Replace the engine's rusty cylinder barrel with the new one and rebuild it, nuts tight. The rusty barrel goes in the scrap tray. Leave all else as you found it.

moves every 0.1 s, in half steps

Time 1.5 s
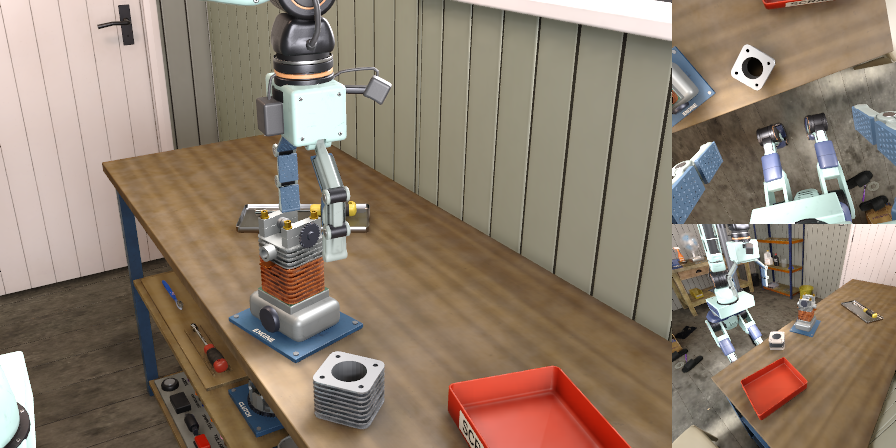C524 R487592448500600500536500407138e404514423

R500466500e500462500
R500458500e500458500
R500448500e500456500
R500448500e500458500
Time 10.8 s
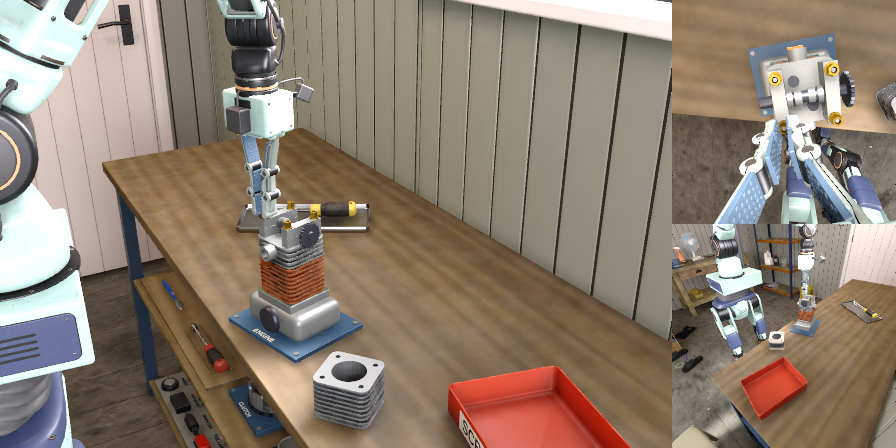C524 R467614525500600500580500440009e452487461

R500498500500390500500
R500498500500390500500
R501498499500390500500
R501496499500390500500e536524474
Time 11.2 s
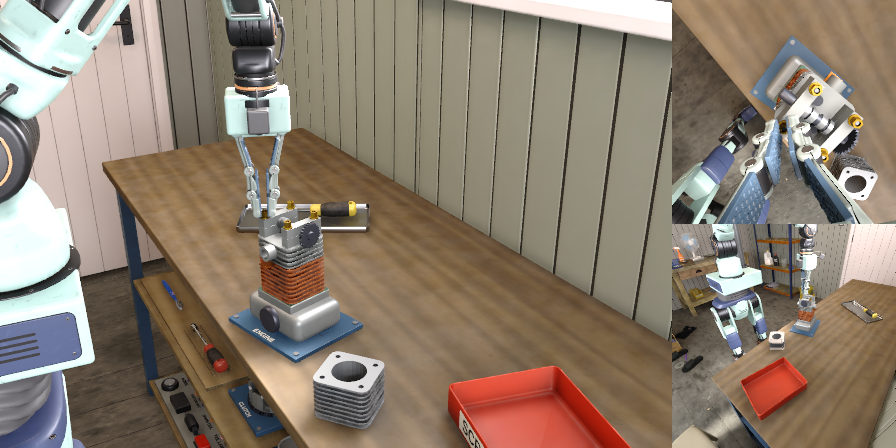C524 R467614525500600499598500519009e459490457

R501496499501390501500
R501496499503390500500
R503496500501390499500
R503496500501390499500
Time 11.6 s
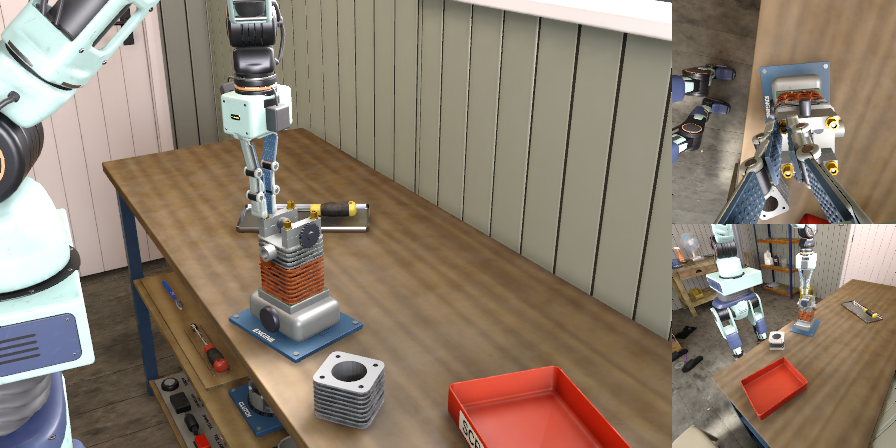C524 R467614525500600500553500585009e467496452

R503496500500390500500e536534477
R503496500500390500500
R503496500501392499500
R503496500503392500500e531536480
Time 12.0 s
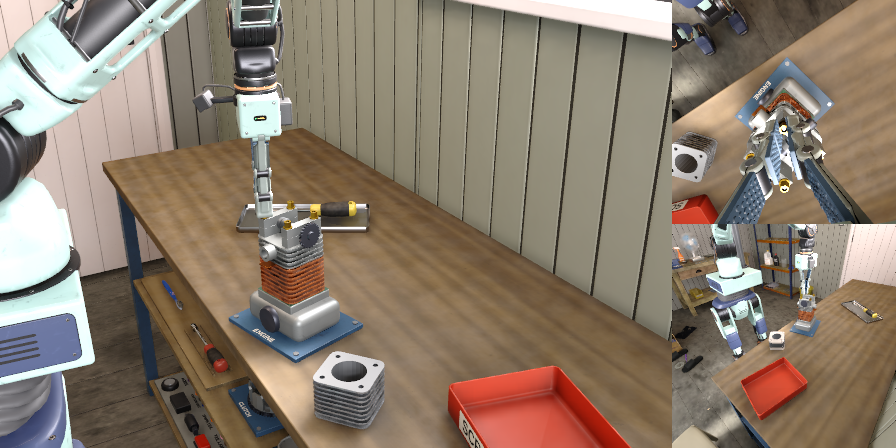C524 R467614525500600500473500596009e474504448

R503496500503390500500
R503496500501398499510
R501496501501438499508
R500498500500478500500
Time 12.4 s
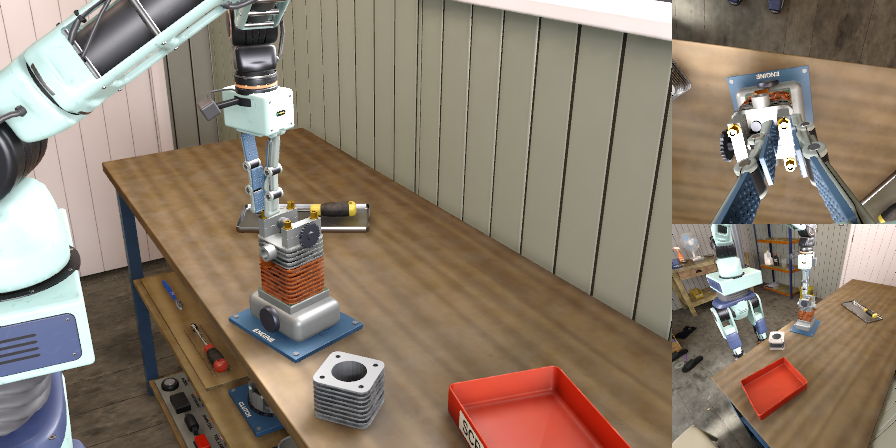C524 R468614525500600500424500565017e479510445

R499502499
hold
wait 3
R500500500
R500500500500508500500e504504499
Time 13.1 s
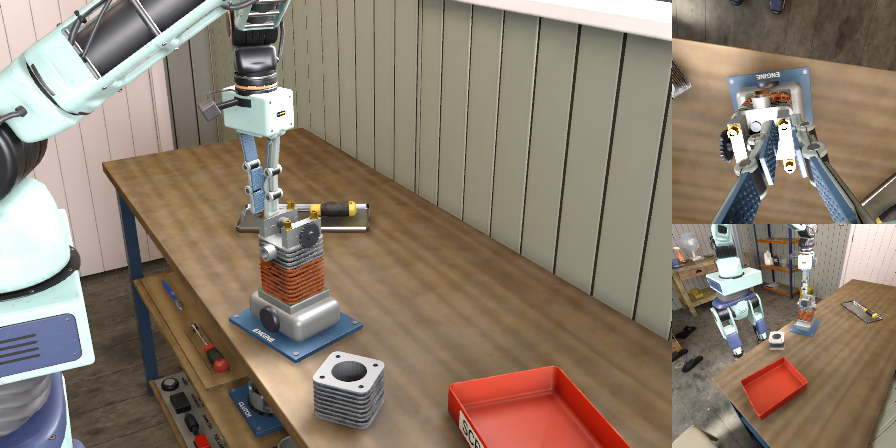C524 R468614525500600500424500565017e479510445

R500500500500546500500
R500500500500584500500
R499500501500604500500
R500500500499606501500e472468515
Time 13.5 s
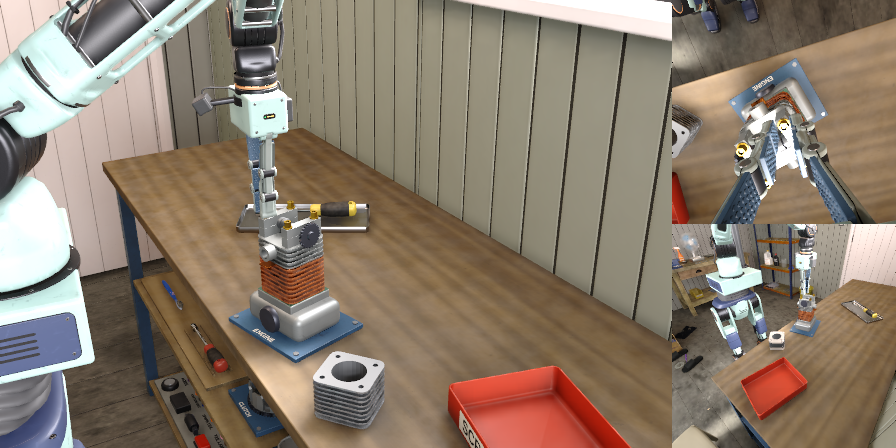C524 R467614525501600500467500594017e476505447

R501500499499606501500
R500500500500606500500
R499498501500608500500e469468517
R500498500500606500500
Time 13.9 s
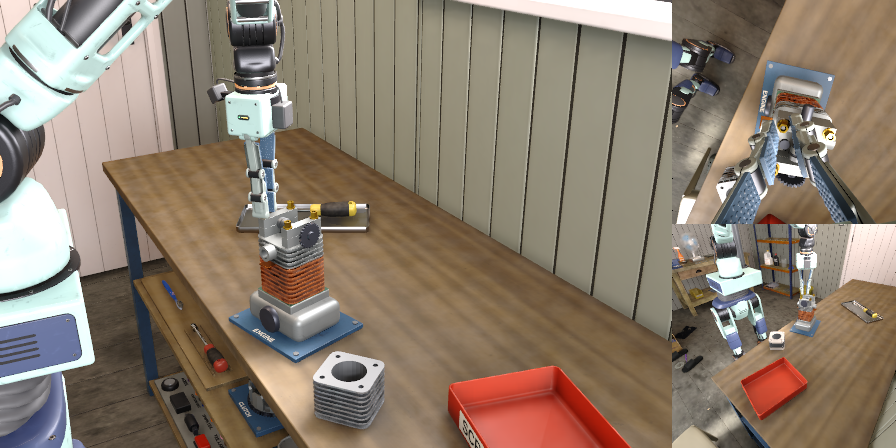C524 R467614525500600500546500589017e469498451

R503500500500606500500
R500500500499606501500
R497500500499608501500
R500500500500606500500e471480519
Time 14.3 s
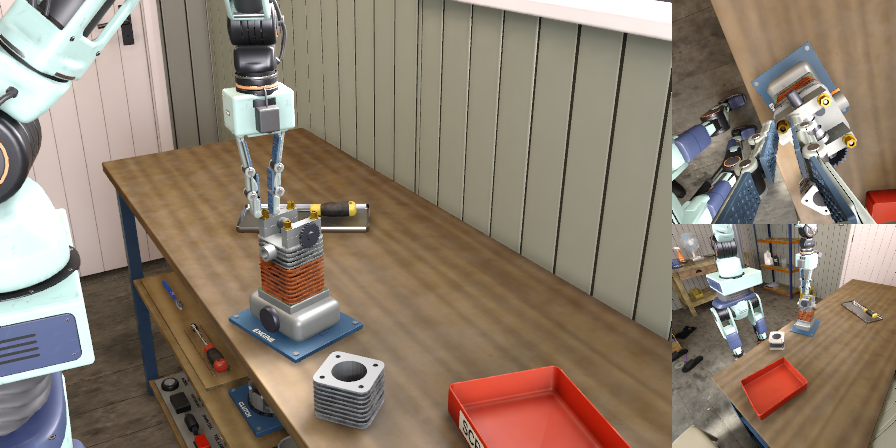C524 R468614525500600500596500529017e461492455

R500500500500606500500
R501500499499606501500
R500500500499608501500
R500500500500608500500
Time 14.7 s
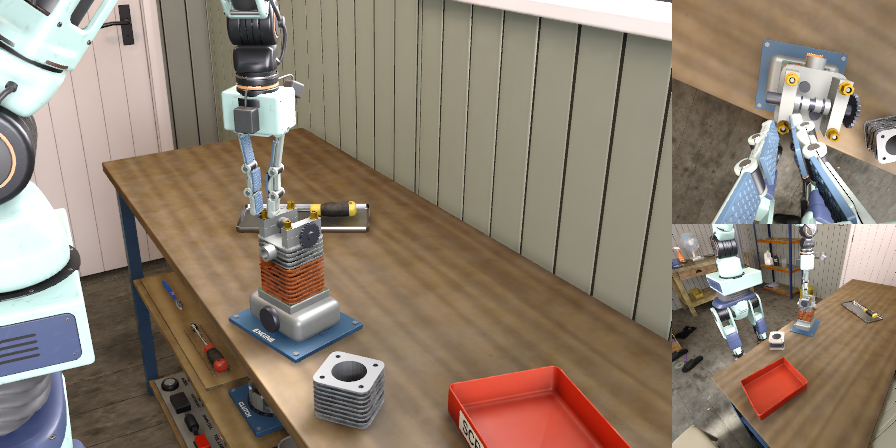C524 R468614525499600500587500451017e454488459

R500500500500606500500
R499500499500606500500e475490517
R500500500499606499500
R500500500499606501500
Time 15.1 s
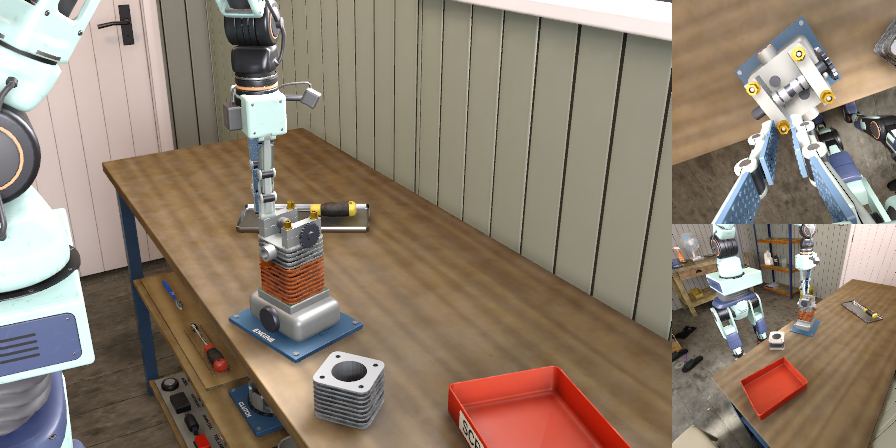C524 R468614525500600500525500403017e448485464

R501498501500608500500
R500500500500606500500
R499500499500606500500
R500500500499606501500e479496516
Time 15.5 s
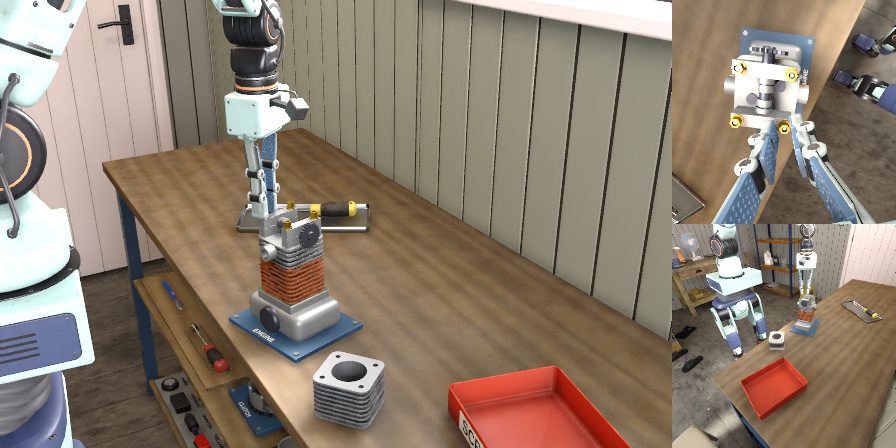C524 R468614525500600501447500415017e441483468

R500500500499606501500
R500500500499598499500
R500500500499562499500
R500500500500522500500
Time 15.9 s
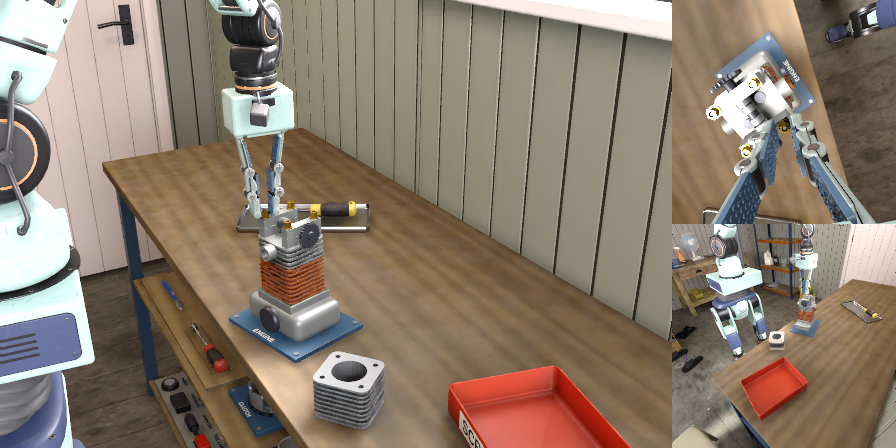C524 R467614525500600500406500466017e437482471

hold
R500500500500500500483
hold
hold
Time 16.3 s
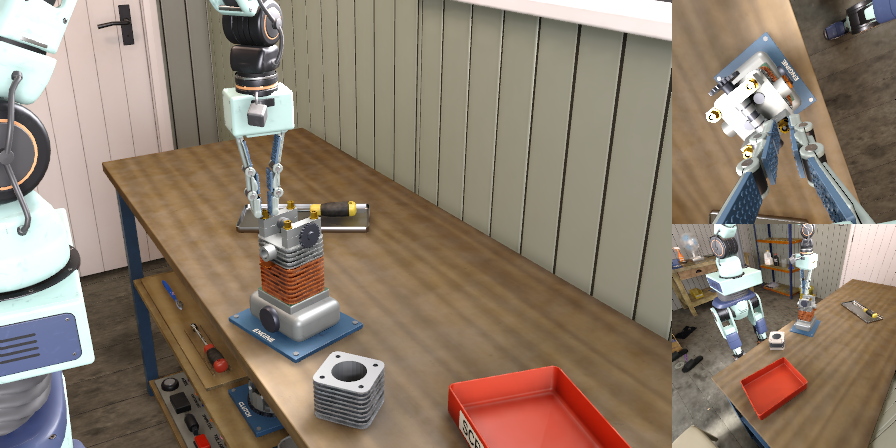C524 R467614525500600500405500467010e437482471

hold
hold
hold
R503500500500492500500
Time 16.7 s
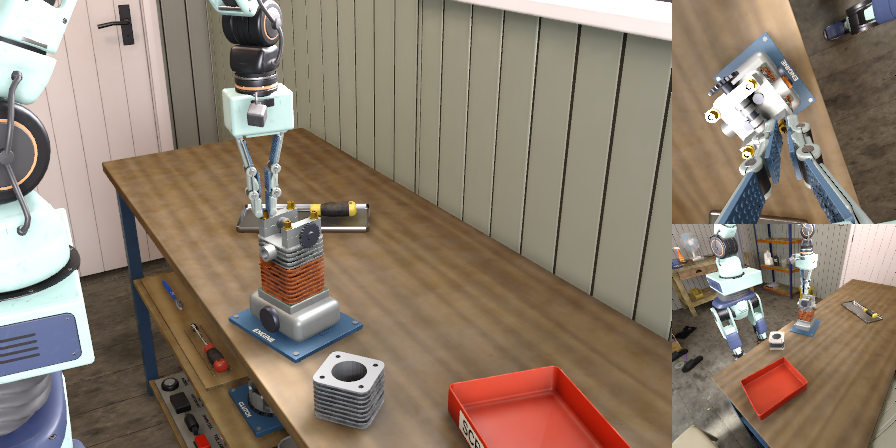C524 R467614525500600500406500467009e437482471

R503500500501454499500
R503500500501414499500e522504483
R503500500500396500500
R503500500500392500500
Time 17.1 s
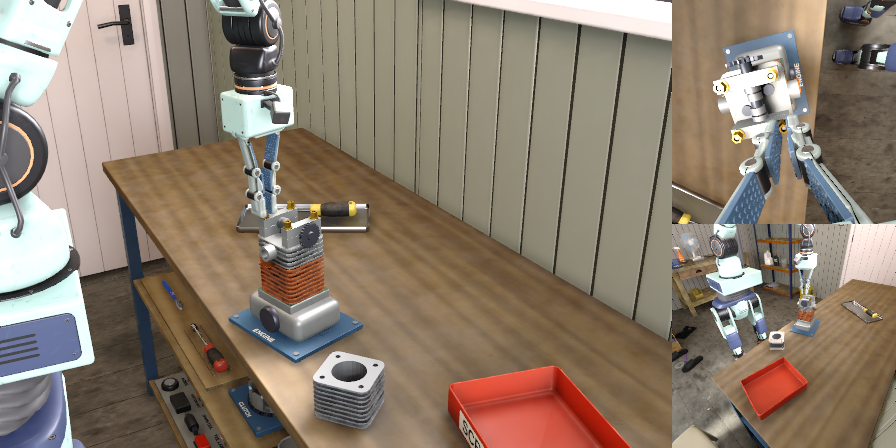C524 R467614525500600500435500424009e441483468

R503500500500392500500
R503500500500392500500
R503500500501392501500
R503500500501392501500e532510475
